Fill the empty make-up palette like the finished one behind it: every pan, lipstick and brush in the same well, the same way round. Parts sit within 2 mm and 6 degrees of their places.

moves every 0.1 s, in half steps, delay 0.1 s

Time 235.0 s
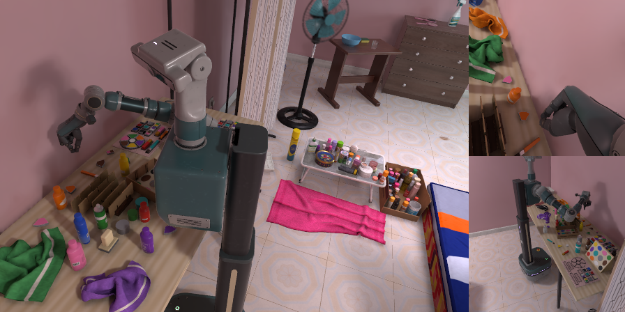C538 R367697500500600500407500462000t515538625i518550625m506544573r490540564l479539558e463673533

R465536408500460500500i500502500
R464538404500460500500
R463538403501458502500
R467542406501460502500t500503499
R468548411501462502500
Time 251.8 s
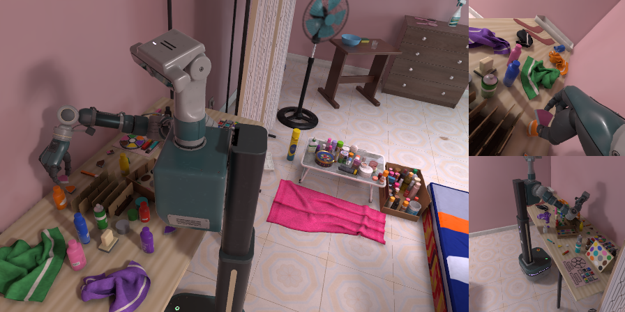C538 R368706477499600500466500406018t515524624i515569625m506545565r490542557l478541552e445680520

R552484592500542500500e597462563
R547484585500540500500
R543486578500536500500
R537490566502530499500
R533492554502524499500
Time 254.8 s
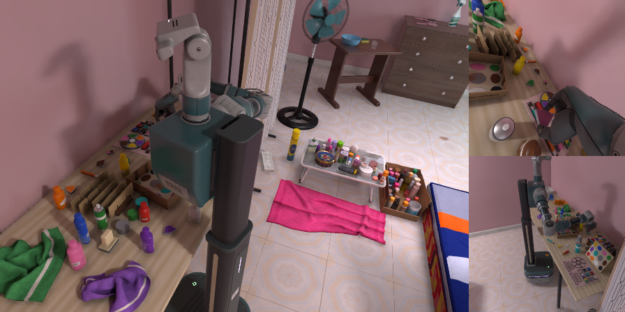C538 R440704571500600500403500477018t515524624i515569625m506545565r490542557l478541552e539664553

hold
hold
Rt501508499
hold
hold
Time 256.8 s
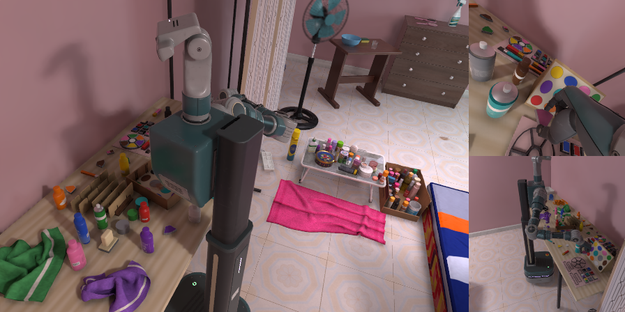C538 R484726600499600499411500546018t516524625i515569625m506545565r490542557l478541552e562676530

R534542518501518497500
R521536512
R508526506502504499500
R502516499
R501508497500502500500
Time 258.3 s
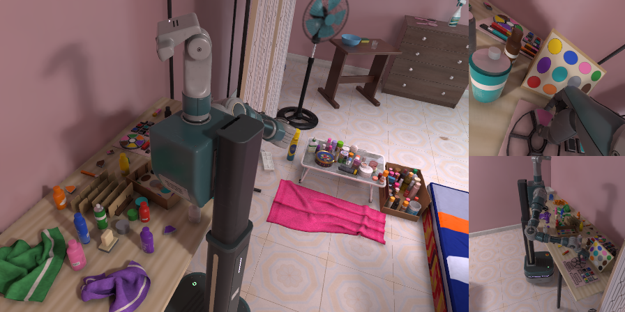C538 R491737604500600500417500556018t516524625i515569625m506545565r490542557l478541552e561680527

hold
R499498498
hold
R500500500500496500500
R501502502500492500500
R501502502
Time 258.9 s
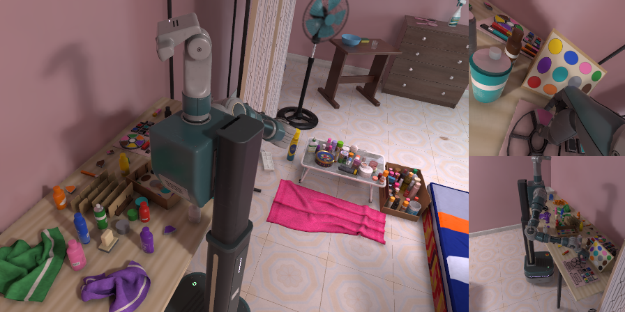C538 R491737604500600500417500555018t516525624i515570626m506545565r490542557l478541552e561680527

R500504500
R501504497
R501504496
R499504496
R499504498
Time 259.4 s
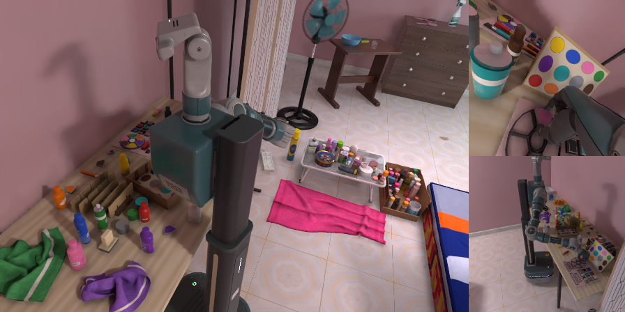C538 R491738604500600500415500553018t516525624i515570626m506545565r490542557l478541552e561680527

R499498498
hold
hold
hold
Rt499507498i501492498
hold
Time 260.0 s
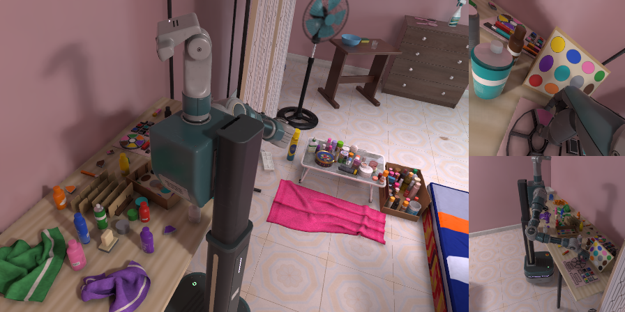C538 R491738604500600500415500553018t516525624i515570626m506545565r490542557l478541552e561680527

Rt499507499
Rt500504500i500497500
Rt501500500i500501500
Rt501499500i500501500
Ri500501500
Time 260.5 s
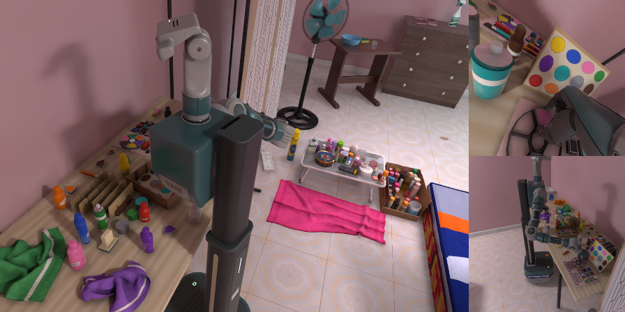C538 R491738604500600500415500553019t515524624i515571626m506545565r490542557l478541552e561680527

Rt500498500i500502500
Rt500497500i500503500
hold
Ri500501500
Rm500500501r500500501l500500501
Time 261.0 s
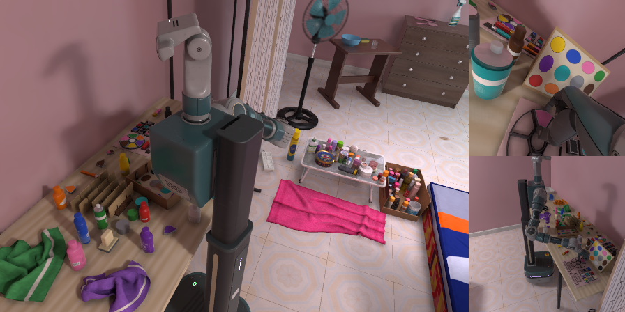C538 R491738604500600500415500553024t516521624i515574626m506545565r490542557l478541552e561680527

Rm500499505r500499504l500500503
R499496498m500499507l500500503
Rl501498504
R499496498i500499500m500500504r500500502l500499502
R499496498t499500500m500500503l500500502
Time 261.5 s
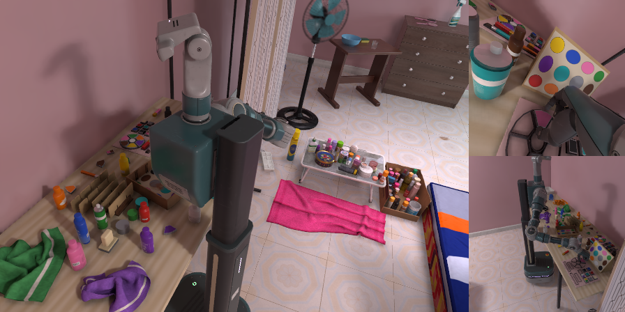C538 R491738604500600500415500553024t516520624i515574626m506544572r490541561l478540556e561680527

R499494498r500500502l500500502
R501492497r500500502
R501490497
R499486496r500500502l501500501
R499488496
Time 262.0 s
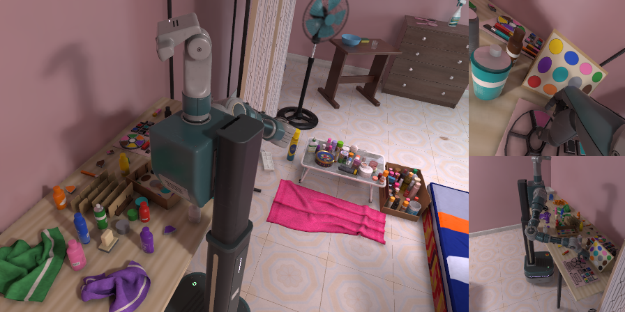C538 R491736604500600500415500553024t515520624i515573626m507544574r490541564l478540558e561680527

Rl500499501
Rr500499501
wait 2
R499490498t500498500i500503500
R499474498502498499500
R489458491502492499500i500502500
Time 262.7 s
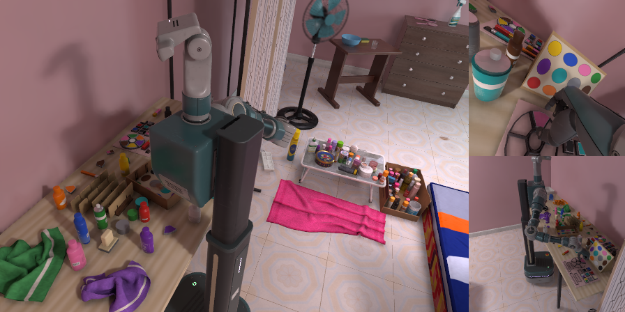C538 R491735604500600500415500553024t515520624i515574626m507544574r490540566l478539560e561679527

R473450482500484500500
R454440471500474500500
R439434463500464500500
R429432456500456500500
R423432452498452501500
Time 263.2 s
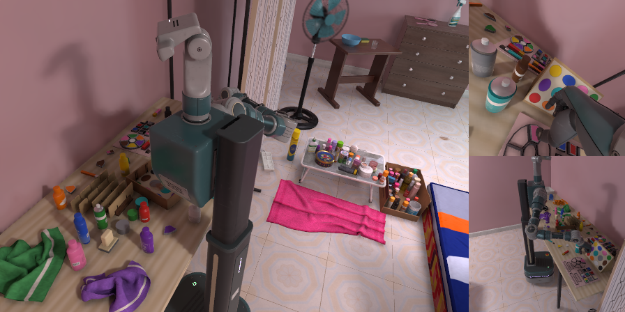C538 R483722599500600501407500538027t515518624i515576626m507544574r490540566l478539560e561675531

R415442448498450501500
R410456446500446500500e463452559
R410474446501446502500e456450559
R418488449499450503500e448464553
R425500451498454501500e439504539
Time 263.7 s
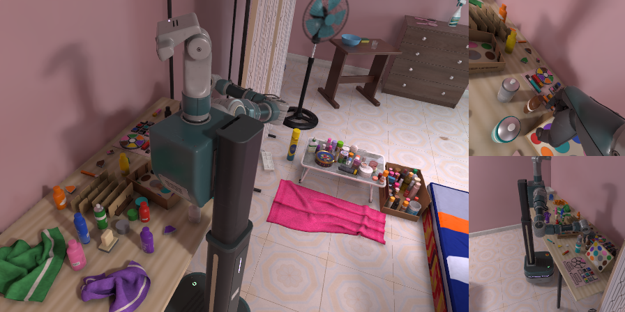C538 R461710586501600501400501493027t515518624i515576626m507544574r490540566l478539560e553663545

R422504450500452500500e422548526
R414506444501448502500
R407516442499446503500
R407530442499446503500
R407540442500446500500
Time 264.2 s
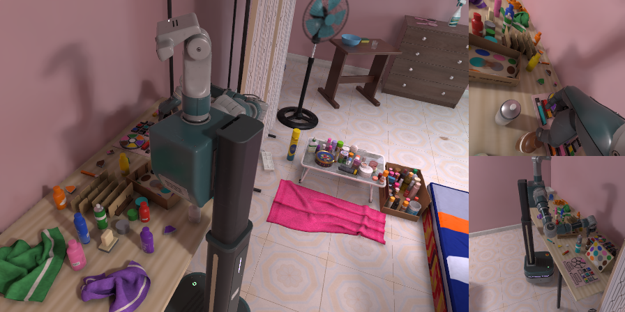C538 R441711574500600500413500451027t515518624i515576626m507544574r490540566l478539560e532673552

R412542443502446499500
R412542443501444502500
R413542442501446502500
R415542446501448502500
R420540449502452499500
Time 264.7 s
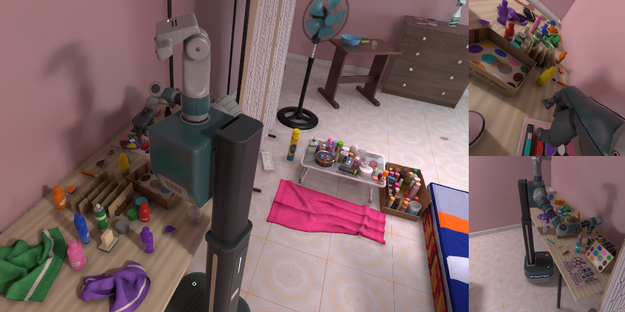C538 R418722560500600500445500416027t515518624i515576626m507544574r490540566l478539560e502683551

R430534454502456499500
R440530459500462500500
R454528469501470502500
R468530479501480502500
R483526487502488499500
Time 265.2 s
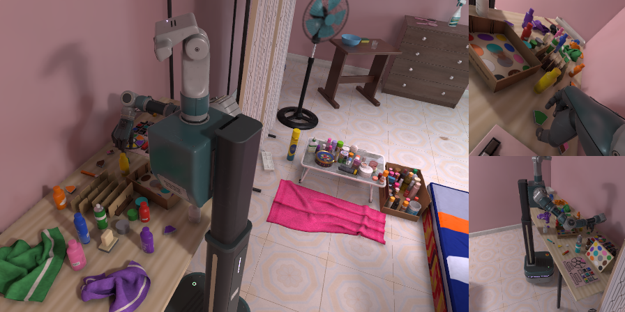C538 R400732549500600500479500402027t515518624i515576626m507544574r490540566l478539560e477683545

R494520494
R499510496
R501504497
R501500497501500502500
hold
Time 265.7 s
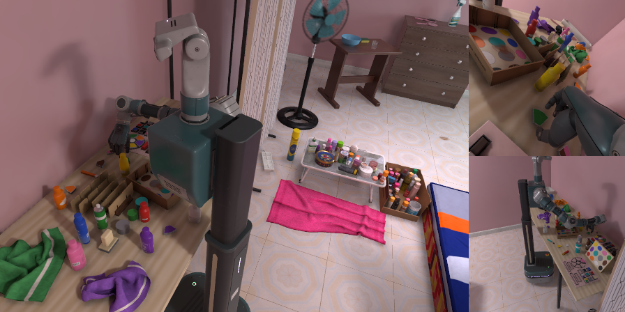C538 R398736548501600500484500401027t515518624i515576626m507544574r490540566l478539560e472683543

hold
R503502495500498500500
R503504491500494500500
R505508490500494500500
R504508492
